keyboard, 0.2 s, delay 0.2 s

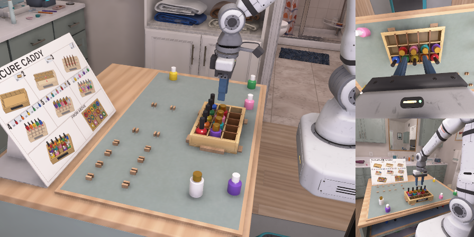R 155 454 957, 0 100 1, -26 2 -97, 41. Base. Camera 601, 2 50 87, 100 -4 0

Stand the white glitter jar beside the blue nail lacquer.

> a12 f4 s42
